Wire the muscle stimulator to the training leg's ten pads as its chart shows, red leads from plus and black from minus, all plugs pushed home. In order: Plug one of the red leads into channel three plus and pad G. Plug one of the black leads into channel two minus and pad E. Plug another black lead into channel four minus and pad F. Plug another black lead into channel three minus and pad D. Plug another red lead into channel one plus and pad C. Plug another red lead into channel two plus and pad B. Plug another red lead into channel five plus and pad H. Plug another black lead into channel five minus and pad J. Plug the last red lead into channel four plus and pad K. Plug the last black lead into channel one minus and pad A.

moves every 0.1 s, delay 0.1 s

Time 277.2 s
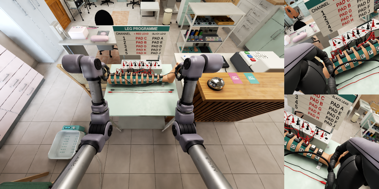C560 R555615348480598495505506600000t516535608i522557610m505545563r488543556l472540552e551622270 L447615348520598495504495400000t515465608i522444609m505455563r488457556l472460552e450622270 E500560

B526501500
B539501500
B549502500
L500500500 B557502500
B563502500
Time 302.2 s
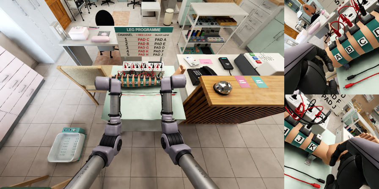C560 R559650353517599500521497598008t516530609i522563610m505543574r489540566l473538559e538633255 L438650350483599499521503402008t515470609i522437609m505457574r489460566l473462559e460635254 E500560

R521542497501502482500 L485542506502497518500
R512536501501501484500 L490536505501499516500
R506528503501500487500 L494529504501500513500
R503521503501499490500 L497522503501500510500
R502515502501499493500 L499515502501500507500
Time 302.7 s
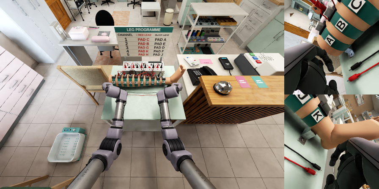C560 R570669352544590500523489597008t516530609i522563610m505543574r489540566l473538559e540638249 L430669353456590500523511403008t515470609i522437609m505457574r489460566l473462559e460638250 E500560

R501507502 L500507502
R500502501500500499500 L500503501500500501500
hold
hold
R500500500
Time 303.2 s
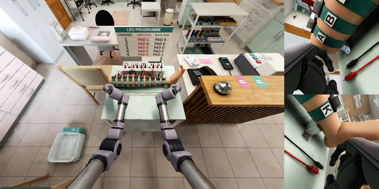C560 R571673353550587501521487597008t516530609i522563610m505543574r489540566l473538559e540638249 L429673353450587500522513403008t515470609i522437609m505457574r489460566l473462559e460638249 E500560

hold
hold
R501500500 L501500500
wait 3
R500502501500500496500 L500502500500500504500
R500505502500500493500 L501504501500500507500
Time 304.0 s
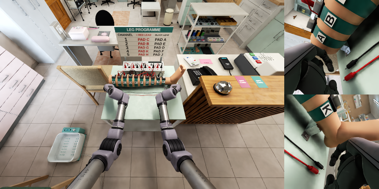C560 R571673353550587501521487597008t516530609i522563610m505543574r489540566l473538559e540638249 L429673353450587500522513403008t515470609i522437609m505457574r489460566l473462559e460638249 E500560

R499508502500499490500 L501507501500500510500
R499508502501499488500 L501508502500500512500
R499510502501499486500 L501511501500500514500
R499511503501499485500 L501511501500500515500
R499510503500499486500 L501510502500501514500
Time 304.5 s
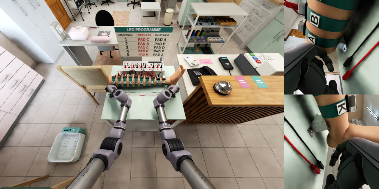C560 R572677354568574502517482597008t516530609i522563610m505543574r489540566l473538559e539638249 L429677354432574500519517403008t515470609i522437609m505457574r489460566l473462559e461637250 E500560

R498509502500498488500 L500509502500501512500
R499507502501499491500 L500507501500500509500
R500506501501499493500 L500506500500500507500
R501508500 L500507500
R501511498500500499500 L499510499
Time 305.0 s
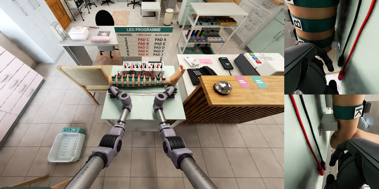C560 R572680355580560504511479597008t516530609i522563610m505543574r489540566l473538559e540636252 L429680355420560500515520403008t515470609i522437609m505457574r489460566l473462559e460635253 E500560

R501510496 L500509497
R500507495 L500506496
R500505493 L500505493
R500503492 L500504493
R501503492 L500504493
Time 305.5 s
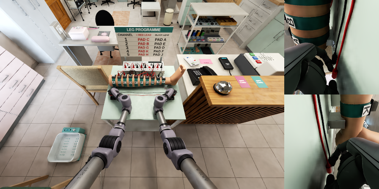C560 R572684352580560504511479597008t516530609i522563610m505543574r489540566l473538559e541637250 L429683352420560500515521403008t515470609i522437609m505457574r489460566l473462559e460636252 E500560

R501504492 L500505493
R500504493 L500506493
R500503496 L501506495
Rt500499500 Li500500501
hold
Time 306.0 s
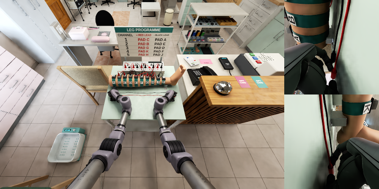C560 R572685350580560504511479597007t515531608i522563610m505543574r489540566l473538559e541639247 L429684350420560501515522404008t515470609i522438609m505457574r489460566l473462559e460638249 E500560

L500505498
Li500498501
Rt501498501
hold
Rt501497501 Lt501501500
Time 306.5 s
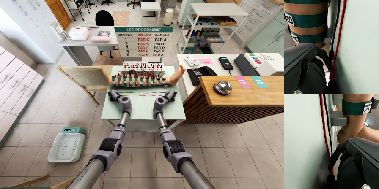C560 R572685350580560504511479597008t515531608i522563610m505543574r489540566l473538559e541639247 L429685350420560500515521403007t515469608i522437610m505457574r489460566l473462559e460638249 E500560

hold
hold
Rt501501501i500498500 Lt501498500i500502500
R500502498t501504500i500495500 Lt501496501i500505500
Rt501505500
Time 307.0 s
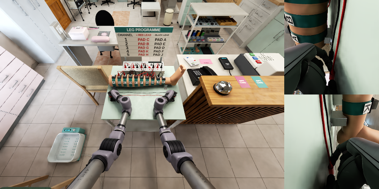C560 R572685350580560504511479597008t515530608i522563610m505543574r489540566l473538559e541639247 L429685350420560500515521403007t515470608i522437610m505457574r489460566l473462559e460638249 E500560

Ri500495500 L500502499t500496500i499505500
Ri499495500 Lt500497500i499505500
Rt500502500i500495500 Lt500497500i500505500
R501502499499500500500t500500499i500498499 Lt501500499i500502499
Rt501504498i500496497m500500497r500500498l500500499 Lt501496497i500505497m500500497r500500497l500500498
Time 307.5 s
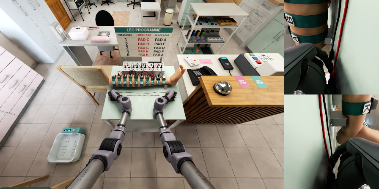C560 R572685350580560504511479597001t515534609i522557610m505543574r489540566l473538559e540640247 L429685350420560500515521403000t515465609i522443610m505457574r489460566l473462559e460638249 E500560

Rt501507496i499493495r500500497l500500497 Lt502492495i500508494
R500502498m500500497 Li499507495m500500497r500500497l500500497
Rt501508496i499492496m500500497r500500497 Lt501492497i499509496m500500497r500500497
Rt501508497m500500497r500500497l500500498 Lm500500497r500500497l500500498
R500502499m500500497l500500498 Lm500500497r500500497l500500498
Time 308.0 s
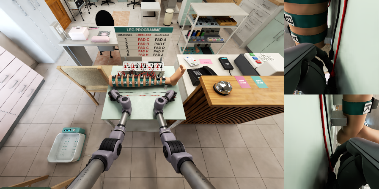C560 R572685349580560503511479597000t515535607i522557609m505543570r489541562l473538556e541639247 L429685350420560500515521403000t515465608i522443609m505457570r489460562l473462556e460638249 E500560

Rt502508497m500500497r500500497l500500498 Lm500500497r500499497l500500498
R500500499m500500497l500501498 L500501499
R499496501500500502500 L501496500499500498500m500500497r500499497l500499498
R499489503499499505500t502507497m500500497r500501497l500501498 L502490502499501495500
R498480506499499508500t501504498i499495498l500501498 L503481506499501492500t502493497i500507496m500499497r500499498l500499498
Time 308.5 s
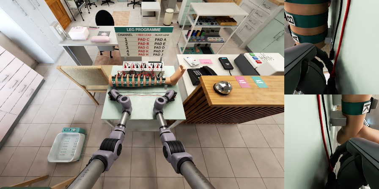C560 R572685349579562503512480597000t515535608i522557609m505543566r488541559l473539553e540639247 L429684350421562500515520403000t515465608i522444610m505457565r488459557l473462553e460638249 E500560

R496474508498499511500t501503499i500496499m500501498 L503473508499502489500t502496498i500504497l500499498
R494467510498498515500t501504498i499495498r500502499l500501499 L505466511499502485500m500499499r500499500
R494463511498498518500t502505498i500495497m500501499 L506463511498503483500t502495498i500505497r500499500l500499499
R494460511498498519500t502506497i500494496 L507460511498503482500t501494498i499506497
R493460509497498519500t502507497i500493496 L507461509498503481500t501493497i499507496
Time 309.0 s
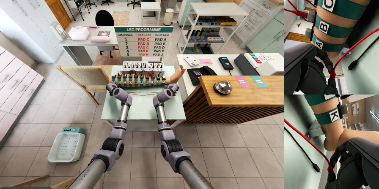C560 R569671354563577504513485598000t515535608i522556610m505544563r488543556l472540551e537638248 L432671354436577501515514402000t515465608i522444609m505455563r488458556l472460551e463637250 E500560

R492460505497498519500t501508496i499492495 L507460505497503481500t501492497i499508496
R492459502497498518500 L507459501497503482500t502492496i499508495
R492457497497497519500t501509496i499491495 L508457497498503481500
R492457494497497519500t502509496 L508457494498503481500t502491496i499509495
R492456491497498519500 L508457491497503481500
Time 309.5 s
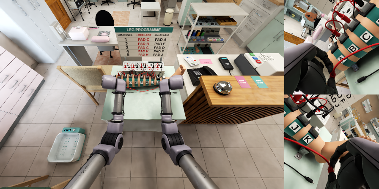C560 R563648355530595502511494599000t514535608i522556609m505545563r488543556l472540551e538632256 L438648356469595501512505401000t515465608i522444609m505455563r488457556l472460551e462632256 E500560

R492455490497498519500 L507456490497503481500
R492455490497498518500 L507456489497503481500
R493455490497498518500 L507455488497502481500
R493457490497499518500 L507457489497502482500
R494463490497499517500 L506463490497502484500
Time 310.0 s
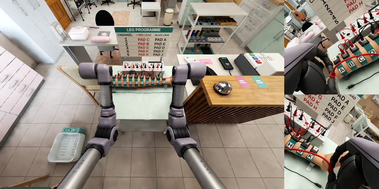C560 R558627351501600499507501600000t515535608i522556609m505545563r488543556l472540551e544626264 L443627351500600499507499400000t515465608i522444610m505455563r488457556l472460551e456626264 E500560

R495469492497499514500 L505469492497502487500
R497479495498499510500 L503479495498501490500
R499489498 L501489498t502492497
Rt502507497i499493496 Lt502494498i499507496
R500500500t502504499i500496498 Lt502496499i500505498
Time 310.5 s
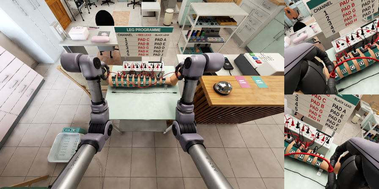C560 R554613347480598496504505600000t515535608i522556610m505545563r488543556l472540551e551621269 L446613347519598496503495400000t515465608i522444610m505455563r488457556l472460551e449621269 E500560

hold
Rm500500501r500499501 Lm500500501r500500501l500500501
Rl500500501
hold
hold
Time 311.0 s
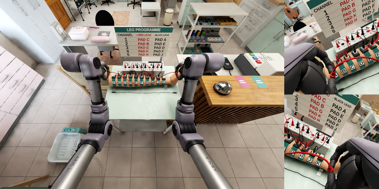C560 R554613347480598495504505600001t515535608i522556610m505545564r488542557l472540551e551621270 L446613347520598495503495400000t515465609i522444610m505455564r488457557l472460552e449621270 E500560

hold
hold
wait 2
B503499500
B513499500
B526499500
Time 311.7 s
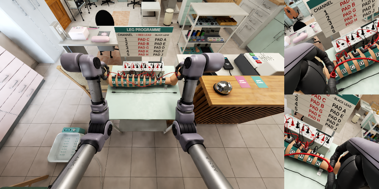C560 R554613347480598495504506600001t515535608i522556610m505545564r488542557l472540552e551621270 L446613347520598495503495400000t515465609i522444610m505455564r488457557l472460552e449621270 E500560

B539499500
L500499501 B550498500
B558498500
B563498500
B565498500
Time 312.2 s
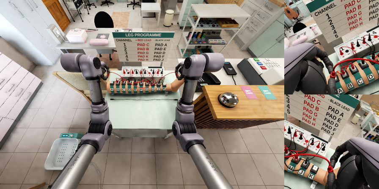C560 R555615347480598496505505600001t515535608i522556610m505545564r488542557l472540552e552623273 L447615347520598495503495400000t515465609i522444610m505455564r488457557l472460552e450623273 E500560

B562497500
B557497500
B550498500
B539499500
B527499500
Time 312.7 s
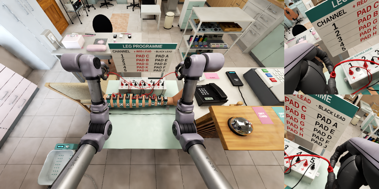C561 R555612346480598496505505600001t515535608i522556610m505545564r488542557l472540552e551621268 L446613346520598495503495400000t515465609i522444610m505455564r488457557l472460552e449621268 E500560

B513500500
hold
hold
hold
hold
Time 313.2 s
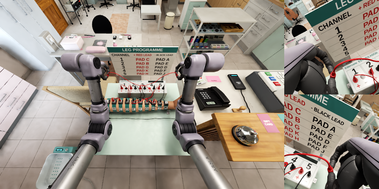C559 R556613351480598495504506600001t515535608i522556610m505545564r488542557l472540552e552620274 L447613351520598495503494400000t515465609i522444610m505455564r488457557l472460552e450621274 E500560

hold
hold
hold
hold
hold
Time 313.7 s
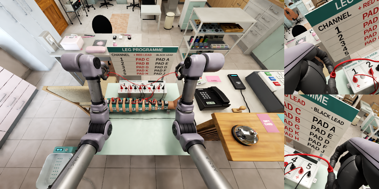C559 R556612351480598495504505600001t515535608i522556610m505545564r488542557l472540552e552621274 L447613351520598495503495400000t515465609i522444610m505455564r488457557l472460552e450621274 E500560

hold
hold
hold
hold
hold
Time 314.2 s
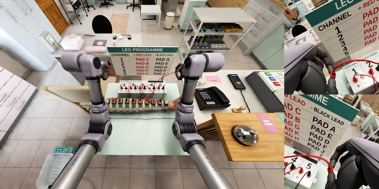C559 R555612351480598495504506600001t515535608i522556610m505545564r488542557l472540552e552621274 L447613351520598495503495400000t515465609i522444610m505455564r488457557l472460552e450621274 E500560

hold
hold
R493504502499497503500 L507503496499500497500
R485510505499494506500t501507497i499494497m500500501r500500501 L515507491498501493500t502493497i500507495m500500501r500501500
R478515507498492509500t502510496i499491495 L524511487497501489500t502491496i499509493m500500501
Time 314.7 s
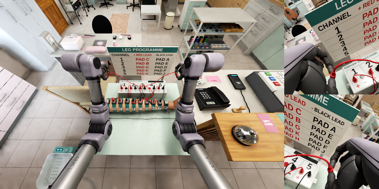C559 R555613351480598495504506600001t515535608i522556610m505545564r488542557l472540552e552621274 L447613351520598495503494400000t515465609i522444610m505455564r488457557l472460552e450621273 E500560

R472518508497490511500m500500499r500500499l500500499 L528513484497501486500m500500499r500500499
R468520509497488513500t502510495i499490494 L532515482496501484500t502490496i499510494l500500499
R466521510497487514500t503512494i499488493 L533516481496502483500t502488495i499512493
R465523511497487514500t503514492i499486491r500501500 L532514482496502484500t503486493i499513491
R464523511498487514500t504516491i499484490 L526512485497501487500t503484492i499515489
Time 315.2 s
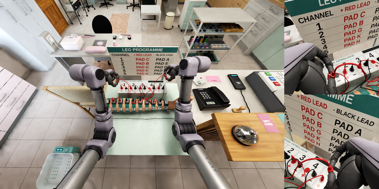C559 R541621355464592485484510598000t515535608i522556610m505545563r488542556l472540551e552621273 L462619343541590489500488401000t515465608i522444610m505455563r488457556l472460551e455629265 E500560

R463527511498487515500t504518490i499483488 L520509489498501490500t504482491i499517488
R462532511497487514500t504520488i498481486 L515507492498501492500t504483492i499516489m500500499
R468537510498491510500 L507503496t503488495i499512492m500499498r500499499l500499499
R475541508499495507500 Lt503491496i499510494m500499499
R485541504500498503500
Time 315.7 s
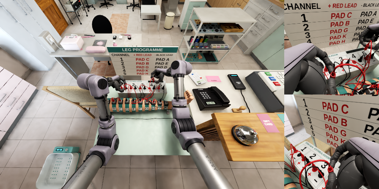C559 R521635360448580469459509591000t514536608i522556610m505545563r488543556l472540551e550618276 L474624336558580485495485401000t515465609i522444610m505455563r488457556l472460551e458634259 E500560

R493533502 Li499510493
R497524501
R499515500t505518490i499482487r500500499
R500508500t504514493i499486491m500501499l500501499
Rt503509496i499490494
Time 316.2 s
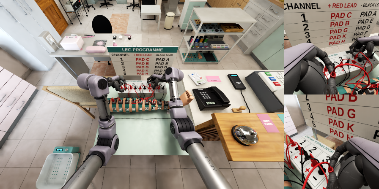C559 R516652361446577467456507590000t513536608i522556610m505545563r488543556l472540551e549618275 L474624336558580484495484401001t515465609i522444610m505454562r488456555l472459550e458634259 E500560

hold
hold
hold
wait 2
R500500499 L500500499
hold
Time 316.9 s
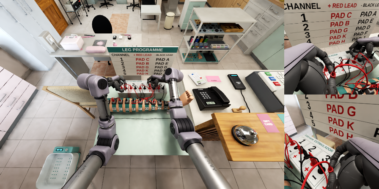C559 R516653361446578468457507590000t514536608i522556610m505546562r488543555l472541550e549618275 L474624336558580484495485401001t515465609i522444610m505454562r488456555l472459550e458634259 E500560

hold
hold
R500501500497500499500
R500501500495499498500
R500502501495499498500
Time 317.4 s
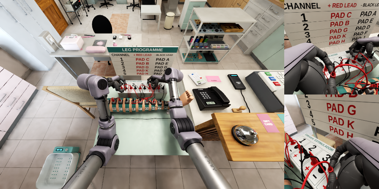C559 R516653361447577466457510590000t514536608i522556610m505546562r488543555l472541550e549618275 L474624336558580484495484401001t515465609i522444610m505454562r488456555l472459550e458634259 E500560

R500504500496500499500
R500505500
R500505500
R500504501
R500504500
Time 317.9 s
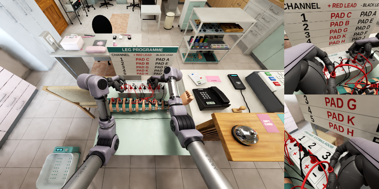C559 R516655361448576462456515589000t514536608i522556610m505546562r488543555l472541550e549615278 L474624336558580484495484401001t515465609i522444610m505454562r488456555l472459550e458634259 E500560

R500503500
Rt503511495i499489493m500499501l500499501
Rt503513494i499487492
Rt503515493i499485491
Rt504518491i499483488
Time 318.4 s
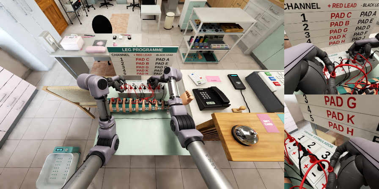C559 R516656361448576462456514589000t514536608i522556610m505545563r488543555l472540551e549615278 L474624336558580484495485401001t515465609i522444610m505454562r488456555l472459550e458634259 E500560

R500503499t504519489i498481486
R500504498t505521488i499480485
R500506497
R499507497
R499509497
